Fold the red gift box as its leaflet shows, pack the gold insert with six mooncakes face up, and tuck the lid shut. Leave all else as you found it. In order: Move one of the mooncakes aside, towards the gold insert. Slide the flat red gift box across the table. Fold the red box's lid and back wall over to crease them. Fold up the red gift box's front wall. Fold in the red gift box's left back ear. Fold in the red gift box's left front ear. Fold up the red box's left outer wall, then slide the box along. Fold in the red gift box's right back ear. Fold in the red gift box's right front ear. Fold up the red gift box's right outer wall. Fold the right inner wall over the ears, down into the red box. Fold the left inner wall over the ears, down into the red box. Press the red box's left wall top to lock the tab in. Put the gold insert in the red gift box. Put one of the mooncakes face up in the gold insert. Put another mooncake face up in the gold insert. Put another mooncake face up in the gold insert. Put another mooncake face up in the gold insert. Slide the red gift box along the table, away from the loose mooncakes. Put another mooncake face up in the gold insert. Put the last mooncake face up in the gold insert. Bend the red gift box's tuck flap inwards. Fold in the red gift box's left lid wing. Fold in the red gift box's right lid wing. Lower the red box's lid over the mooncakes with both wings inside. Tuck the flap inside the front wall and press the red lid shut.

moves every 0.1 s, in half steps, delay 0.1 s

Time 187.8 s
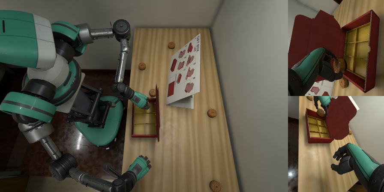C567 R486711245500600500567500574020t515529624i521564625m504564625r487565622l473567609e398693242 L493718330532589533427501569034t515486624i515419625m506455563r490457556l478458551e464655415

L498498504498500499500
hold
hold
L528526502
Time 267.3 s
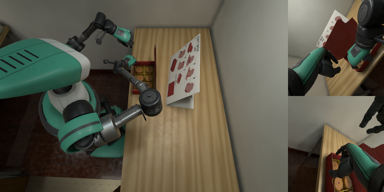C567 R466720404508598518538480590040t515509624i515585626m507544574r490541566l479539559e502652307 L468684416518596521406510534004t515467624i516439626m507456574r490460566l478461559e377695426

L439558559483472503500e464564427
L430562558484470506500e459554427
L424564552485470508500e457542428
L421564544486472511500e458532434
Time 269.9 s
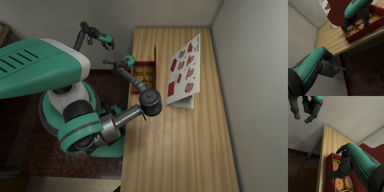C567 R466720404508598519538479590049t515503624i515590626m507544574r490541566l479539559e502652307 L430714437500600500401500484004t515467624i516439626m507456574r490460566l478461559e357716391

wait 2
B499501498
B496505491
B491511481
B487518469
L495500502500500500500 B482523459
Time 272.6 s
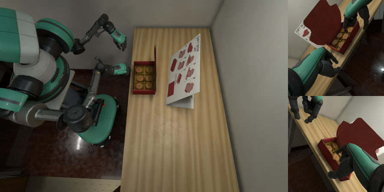C567 R458720388518598510586479547049t515503624i515590626m507544574r490541566l479539559e425652289 L451714436500600500413500550004t515467624i516439626m507456574r490460566l478461559e365716446

hold
hold
R496498505500498500500e500508500
R490496513502494501500e499522497
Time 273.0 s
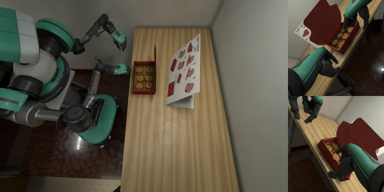C567 R458720388519598510586479547049t515503624i515590626m507544574r490541566l479539559e425652289 L450714436500600500413500550004t515467624i516439626m507456574r490460566l478461559e365716446

R480492524504492500500e497540496
R475488530504490500500e495556496
R471482533507488499500e491572496
R476476531507486499500e485584495
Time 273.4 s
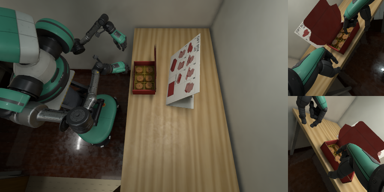C567 R455718392518598513583478551049t515503624i515590626m507544574r490541566l479539559e425659289 L451714436500600500413500550004t515467624i516439626m507456574r490460566l478461559e365716446

R483472523508488497500e477592493
R492472512508492497500e469600496
R502476496506496496500e461604495
R514482480504500495500e451602497
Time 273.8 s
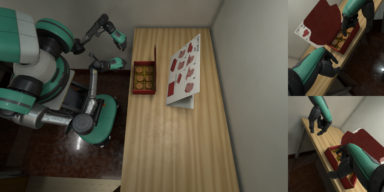C567 R451713397518597519579474556049t515503624i515590626m507544574r490541566l479539559e421677288 L451714436500600500413500550004t515467624i516439626m507456574r490460566l478461559e365716446

R523490465502504496500e442598497
R529502449498508499500e436592499
R529516439496510500500e435582498
R527526433493510501500e435572498
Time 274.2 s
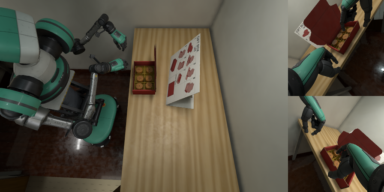C567 R456711391520596520580472554049t515503624i515590626m507544574r490541566l479539559e410696287 L451714436500600500413500550004t515467624i516439626m507456574r490460566l478461559e365716446

R523530433492510503500e438558499
R517532437491510505500e446546501
R511528448492508503500e458534500
R506522463493506501500e469524501
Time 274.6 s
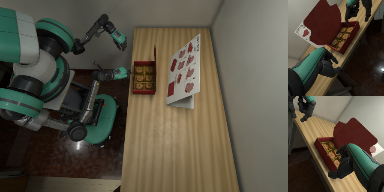C567 R460717377519597514584477550049t515503624i515590626m507544574r490541566l479539559e398708287 L451714436500600500413500550004t515467624i516439626m507456574r490460566l478461559e365716446

R503512479496504500500e484512501
R502502492e495504502
hold
hold
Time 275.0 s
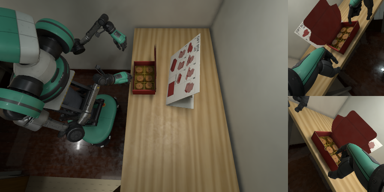C567 R461720372518598510585479548049t515503624i515590626m507544574r490541566l479539559e394712287 L451714436500600500413500550004t515467624i516439626m507456574r490460566l478461559e365716446

R494500531 L507458490502498501500e520474543
R489500561 L515418483504494502500e544448581
R486500582 L519394478506488505500e559414610
R488500576499500502500 L519402478507484508500e565404600
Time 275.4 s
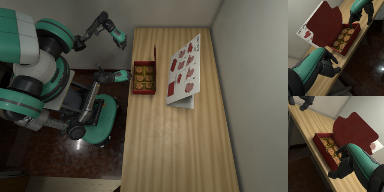C567 R460720377519598510585479548049t515503624i515590626m507544574r490541566l479539559e395712291 L452706434500600502412499548004t515467624i516439626m507456574r490460566l478461559e369711453

R493498548 L519416478506486507500e563414572
L516438481505490504500e554440541
R500500500 L510464487502494501500
hold
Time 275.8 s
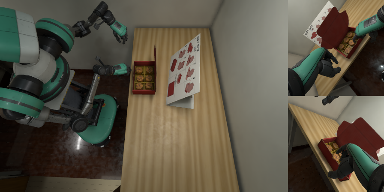C567 R459720387518598510586480548049t515503624i515590626m507544574r490541566l479539559e397711300 L456689431495600506409493540004t515467624i516439626m507456574r490460566l478461559e381695469

hold
hold
hold
hold
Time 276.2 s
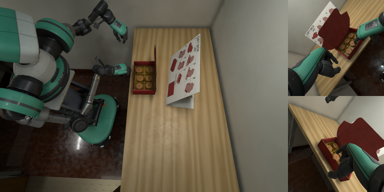C567 R459720388518598510585480548049t515503624i515590626m507544574r490541566l479539559e397711300 L456688430495600506408493539004t515467624i516439626m507456574r490460566l478461559e383693469

hold
R501500498
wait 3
Lt504498500i500498500m500500501
Lt527487497i499475501m499498517r500501505l501500502
Lt545470484i503444492m497473544r498491535l500501514
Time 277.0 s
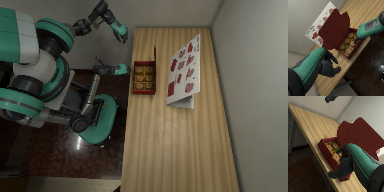C567 R459720387518598510585480548049t515503624i515590626m507544574r490541566l479539559e397711299 L456688430495600506408493539004t518466624i515437626m507456576r490460566l478461559e383693469

Lt544455469i508430477m495421543r494449554l492479540
Lt520448458i509449475m495396507r493405531l481436536
Lt497457463i509471478m501422483r495412500l480422511
Lt490475478l486442488
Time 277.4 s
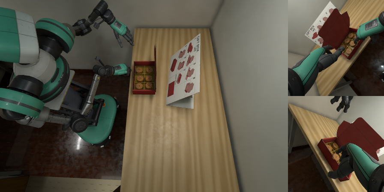C567 R459720387518598510585480548049t515503624i515590626m507544574r490541566l479539559e397711299 L456688430495600506408493539034t568414588i523364605m501365617r483389620l466421605e383693469

Lt491490492m503491491r500485489l498477487
Lt494496498i501498497r499492492l502493494
Rt505503501i500503499m500500501 Lt496498500i500498497r499493493l502495495
Rt531520499i502517496m499499515r500499507l500500501 Li500499499
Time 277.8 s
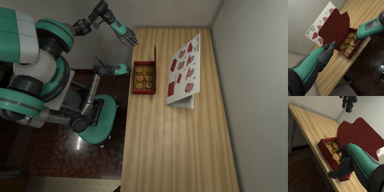C567 R459720387518598510585480548049t515503625i515590626m507544574r490541566l479539559e397711299 L456688430495600506408493539029t557396574i527356597m504347602r483358601l460381588e383693469

Rt553545487i506531490m497529546r499507532l499500516 Lt499500501i500501501
Rt550567468i508543477m497581544r494547553l493521540 Lr500499498
Rt518575455i510535476m499601513r494592532l482564536 Lr500499498
Rt489560460m501575485r494590500l480579509 Lr500500499
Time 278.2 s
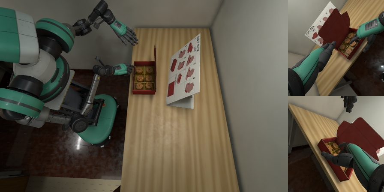C567 R459720387518598510585480548041t575557605i522630610m503596627r488565615l477548591e397711299 L456688430495600506408493539029t555396574i527357597m504347602r482355597l460377585e383693469

Rt481533478i504508492r497553481l486556489 Lr500501501
Rt488511495i501503497m500510491l497521487
Rt493503500m500507493r500507494l501508492
Rm500505495r500505496 Le507510494
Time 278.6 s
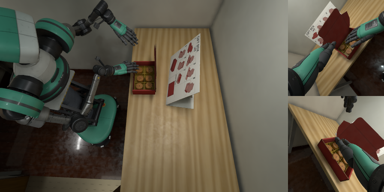C567 R459720387518598510585480548029t559602575i527643597m504649606r483639603l459618590e397711299 L456688430495600506408493539029t555396575i527357597m504347602r482355597l460377585e383693469

Rr500504496 Le517524479
Rr500503497 Le525538466
Le528538460
hold
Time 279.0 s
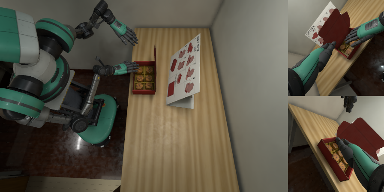C567 R459720387518598510585480548030t556604574i527644597m504653602r483645598l460622585e397711299 L456688430495600506408493539029t555396575i527357597m504347602r482355598l460377585e385697466

hold
hold
L517474468502500501500e528446535
L535450437503500504500e547384569
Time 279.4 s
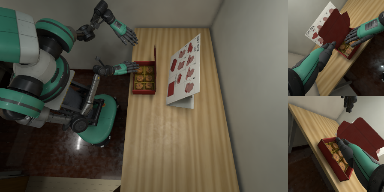C567 R459720387518598510585480548030t556604574i527644597m504653602r483645597l460622585e397711299 L456688430495600506408493539029t555396575i527357597m504347602r482355598l460377585e388700462

L541444429e551354571
L536458442501498503500e538380545
L533466449e539400521
L539472454497496501500e548430501
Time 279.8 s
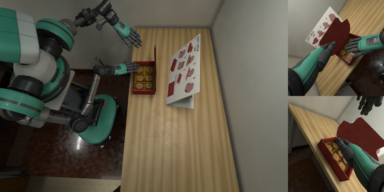C567 R459720387518598510585480548030t556604574i527644597m504653602r483645597l460622585e397711300 L464678417493599509408490538029t555396575i527357597m504347602r482355598l460377585e397677474

L552482456499496502500
L564490455
L575496449501500503500
L588500445
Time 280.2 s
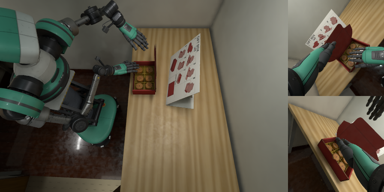C567 R459720387518598510585480548030t556604574i527644597m504653602r483645597l460622585e397711300 L474675408491599509408488537029t555396575i527357597m504347602r482355598l460377585e410670470

L596504442502498501500
L599506441504498502500
R524490496504498495500 L576504456
R562474490507496490500 L540502477
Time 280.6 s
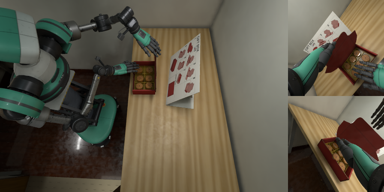C567 R459720387518598510585480548030t556604574i527644597m504653602r483645597l460622585e397711300 L493676397488599510408485536029t555396575i527357597m504347602r482355598l460377585e427672454

R594462485510494485500
R602460486510494483500
R594470489510496485500 L499516502
R580482494 L500542500
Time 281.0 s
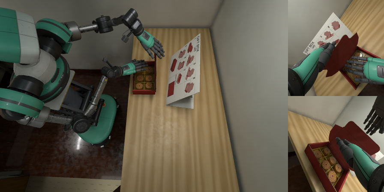C567 R477713385527595517581468549030t556604574i527644597m504653602r483645597l460622585e402707298 L496676396489599510408486536029t555396575i527357597m504347602r482355598l460377585e430672449

R557494496 L487554500
R533500500 L466542502
R516504499 L457528502
R512510499r499500500 L460526501
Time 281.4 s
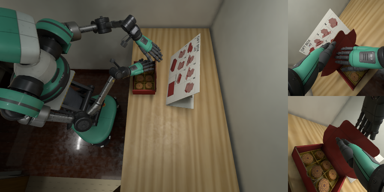C567 R488712385529594518580466549030t556604574i527644597m504653602r484645598l460622585e406703300 L492684396490599510408487536030t555396575i526354594m504347602r482355598l460377585e426676453

R513520500 L471528500
R515532501r497501498 L480532499
R515538501498500504500r496500500 L488534501i502504505
R514542498r496499501e499498497 L493538501i502505506
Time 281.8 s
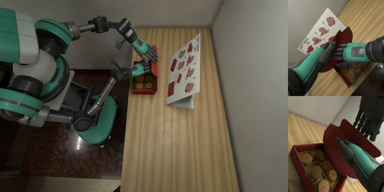C567 R489716385531593519579464549030t556604574i527644597m504653602r485646596l460622585e405704300 L487688395491599509407488535031t555396575i525353592m504347602r482355598l460377585e422678457

R512542497r495498502 L500536500i503505507m500501502
R511540496 L504536500i503506508m501501502
R510538498r495496504 L509540500i503507509m501503504
R508534497r495497504 L509544500i503509511
